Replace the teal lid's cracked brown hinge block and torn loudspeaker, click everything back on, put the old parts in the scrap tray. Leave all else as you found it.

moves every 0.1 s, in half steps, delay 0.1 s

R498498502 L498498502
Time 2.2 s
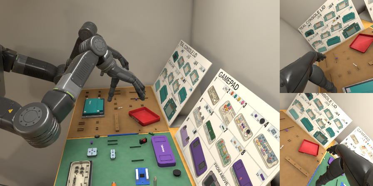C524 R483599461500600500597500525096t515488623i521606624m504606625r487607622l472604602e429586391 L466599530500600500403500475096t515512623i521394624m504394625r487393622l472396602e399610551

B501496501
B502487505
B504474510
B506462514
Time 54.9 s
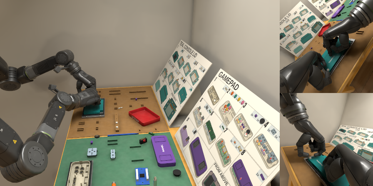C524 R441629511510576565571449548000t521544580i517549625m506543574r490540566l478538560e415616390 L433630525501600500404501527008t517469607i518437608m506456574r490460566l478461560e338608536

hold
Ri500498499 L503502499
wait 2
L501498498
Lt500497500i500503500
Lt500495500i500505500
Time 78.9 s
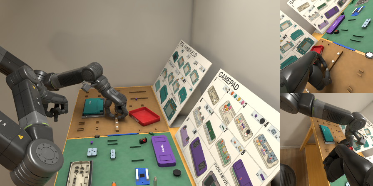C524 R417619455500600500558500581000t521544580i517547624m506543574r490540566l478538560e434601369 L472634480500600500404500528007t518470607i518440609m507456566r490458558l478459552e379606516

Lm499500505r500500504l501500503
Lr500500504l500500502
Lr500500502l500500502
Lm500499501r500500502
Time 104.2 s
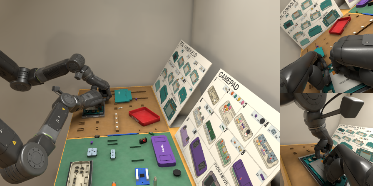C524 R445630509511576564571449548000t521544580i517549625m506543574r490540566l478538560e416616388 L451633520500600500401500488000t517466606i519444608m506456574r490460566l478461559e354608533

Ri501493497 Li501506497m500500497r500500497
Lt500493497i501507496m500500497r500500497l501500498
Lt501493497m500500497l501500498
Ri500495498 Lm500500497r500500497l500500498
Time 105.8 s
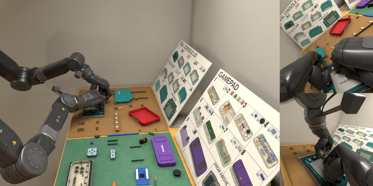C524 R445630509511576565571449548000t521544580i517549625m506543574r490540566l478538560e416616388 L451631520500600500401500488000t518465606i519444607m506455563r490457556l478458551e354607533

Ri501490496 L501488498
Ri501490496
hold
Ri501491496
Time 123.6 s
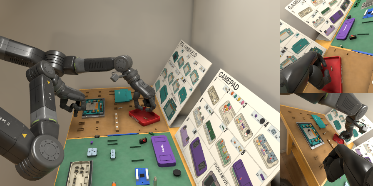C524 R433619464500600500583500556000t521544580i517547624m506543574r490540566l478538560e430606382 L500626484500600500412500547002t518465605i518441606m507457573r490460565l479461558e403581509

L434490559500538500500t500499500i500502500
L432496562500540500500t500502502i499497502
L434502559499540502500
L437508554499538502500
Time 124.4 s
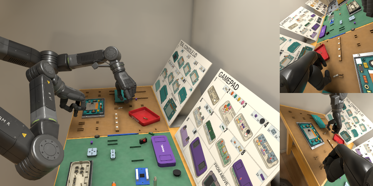C524 R433619465500600500583500556000t521544580i517547624m506543574r490540566l478538560e430606382 L477626505501600500443500582005t518467606i518439608m507457574r490460566l479461559e390586528

L491518506
hold
hold
hold
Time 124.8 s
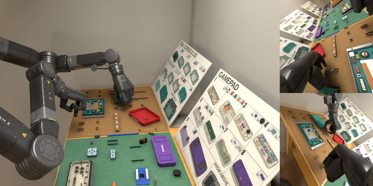C524 R433619465500600500583500556000t521544580i517547624m506543574r490540566l478538560e430606382 L475630507501600500448500586005t518467606i518439608m507457574r490460566l479461559e389587528

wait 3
L498506499500502500500
L496516499502504501500
L496522499
L496520499500502500500
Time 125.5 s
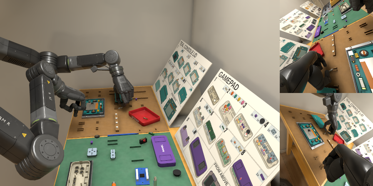C524 R433619465500600500583500556000t521544580i517547624m506543574r490540566l478538560e430606382 L475632508500600500449500586005t518467606i518439608m507457574r490460566l479461559e389587528

L497516501500502500500
L498512499
L498508499
L498506499
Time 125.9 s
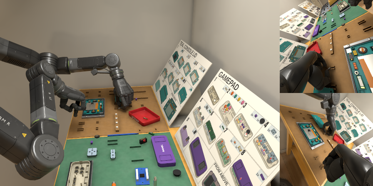C524 R433619465500600500583500556000t521544580i517547624m506543574r490540566l478538560e430606382 L475636508500600500450500587005t518467606i518439608m507457574r490460566l479461559e389588527

hold
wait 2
Lt500495500i501505500
hold
Li501505500
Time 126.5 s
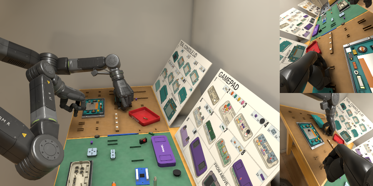C524 R433619465500600500583500556000t521544580i517547624m506543574r490540566l478538560e430606382 L475637508500600500450500587004t518466606i518439608m507457574r490460566l479461559e389588526

Li500505500
Li500505500
Lt500499500i501505500
Lt500503500i500501500
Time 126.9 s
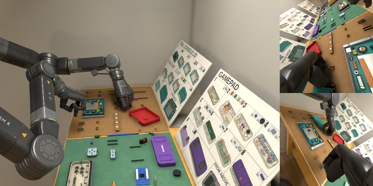C524 R433619465500600500583500556000t521544580i517547624m506543574r490540566l478538560e430606382 L475636508500600500450500587000t518462606i519446608m507457574r490460566l479461559e389588526

Lt500500498i500502498
Lt500497497i500504497m500500497r500500497l500500497
Lt500495498i501505497l501500497
Lm500500497r500500497
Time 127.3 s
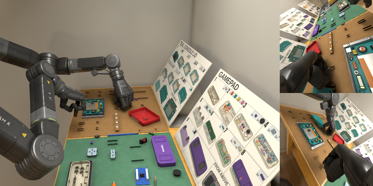C524 R433619465500600500583500556000t521544580i517547624m506543574r490540566l478538560e430606382 L475637508500600500450499587000t518464606i519447608m507457573r490460565l479461559e389588526

Lm500500497r500500497l501499497
Lm500500497
Lm500500497r500500497
Lm500500497r500500497l500500498
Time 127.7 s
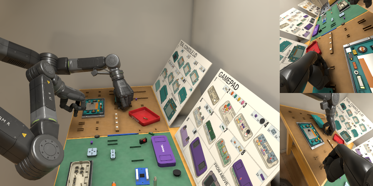C524 R433619465500600500583500556000t521544580i517547624m506543574r490540566l478538560e430606382 L475636508500600500450500587000t517463606i519448608m507456569r490460561l479460555e389588526

hold
L498492499t501495498m500500497r500499497l500500498
L498486499
L498482499500494500500
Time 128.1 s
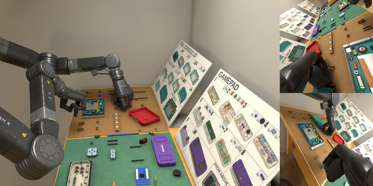C524 R433619465500600500583500556000t521544580i517547624m506543574r490540566l478538560e430606382 L475636508500600500450499587000t517463606i519448608m507456566r490460558l479460553e389588527

L499484497500488500500m500499498r499499499l500499499
L499488497500478500500
L501492496500470500500
L501496496500464500500r500499499l500499499e476514515
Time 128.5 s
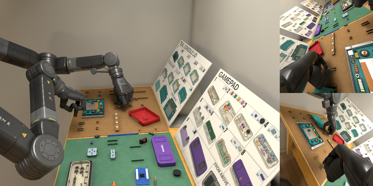C524 R433619465500600500583500556000t521544580i517547624m506543574r490540566l478538560e430606382 L475634508500600500444499583000t518463606i519448608m507455563r490458557l478459551e388589528

L502496494500462500500
L503496495500460500500
R498498499 L503496495499460497500
L503496495501460498500
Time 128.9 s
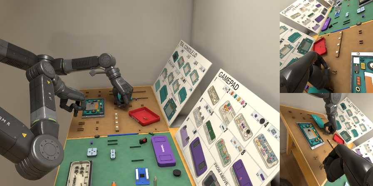C524 R433619465500600500583500556000t521544580i517547624m506543574r490540566l478538560e430606382 L475633507499600500425499566000t518463606i519448608m507455563r490458556l478458551e383592530

L502498494500460500500
L503498492500460500500
L503500495500460500500
L503500495501460498500
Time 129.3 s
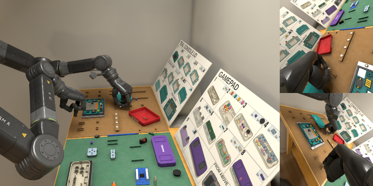C524 R433619465500600500583500556000t521544580i517547624m506543574r490540566l478538560e430606382 L476633506500600500410500543000t518463606i519448608m507455563r490458556l478458551e380595530

L504500493501460498500
L502500494500460500500
L502500494500460500500
L502502497500462500500
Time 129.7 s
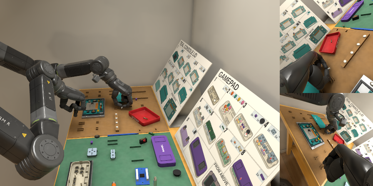C524 R433619465500600500583500556000t521544580i517547624m506543574r490540566l478538560e430606382 L477634505500600500402500521000t518463606i519448608m507455563r490458556l478458551e379598528

L501504496500464500500
L499502497502470501500
L499500497503476499500
L499506497501484498500
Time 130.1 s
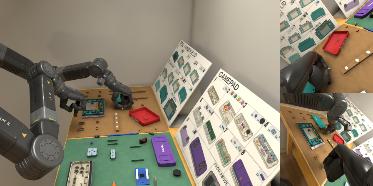C524 R433619465500600500583500556000t521544580i517547624m506543574r490540566l478538560e430606382 L478634505500600500400500493000t518463606i519448608m507455563r490458556l478458551e379600525

L498510499500492500500
L497510501
L498504499
hold
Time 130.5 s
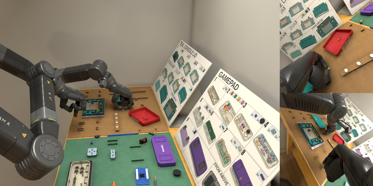C524 R433619465500600500583500556000t521544580i517547624m506543574r490540566l478538560e430606382 L478636505500600500401500486000t518463606i519448608m507455563r490458556l478458551e379602523

hold
Lt500497499i500502499
Lt500500501i500501500
Lt500501500i500499500
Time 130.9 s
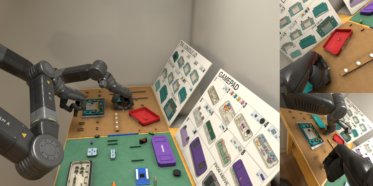C524 R433619465500600500583500556000t521544580i517547624m506543574r490540566l478538560e430606382 L478636505500600500401500486000t517463606i519447608m507455563r490458556l478458551e379602523

L498500499500498500500t500502500i500498500
Lt500503500i500497500
Lt500504500i499496500
Li499494501
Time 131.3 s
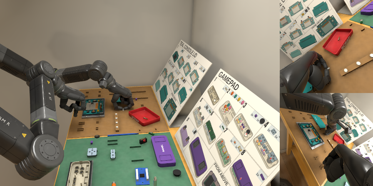C524 R433619465500600500583500556000t521544580i517547624m506543574r490540566l478538560e430606382 L477637505500600500401500485000t517465606i519446607m507455563r490458556l478458551e379602523

Lt500501500i499494501
Li499495501
hold
hold
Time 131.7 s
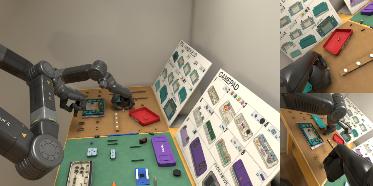C524 R433619465500600500583500556000t521544580i517547624m506543574r490540566l478538560e430606382 L478637505500600500401500485004t517467606i518441607m507455563r490458556l478458551e379602523

hold
L498480499t500506501i499491500m500501505r500500503l500502504
L498466499500502500500t500506500i498488500m500502507r500501504l500501503
L500460500500512500500i499492500m500502508r500502507l501502506
L498470499500522500500i500499500m499500506r500500504
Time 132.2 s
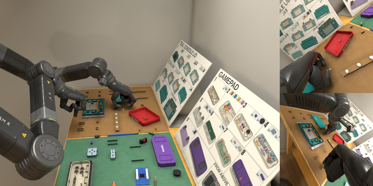C524 R433619465500600500583500556000t521544580i517547624m506543574r490540566l478538560e430606382 L478633505500600500401500486013t517472607i517431608m507457568r490458559l478460554e380601523

L498476499500532500500i500503500m499499504r500500504l500500503
L498482499500538500500r500500502l500500502
L498486499500540500500m500500502r500500502l500500502
L498488499500540500500r500500502
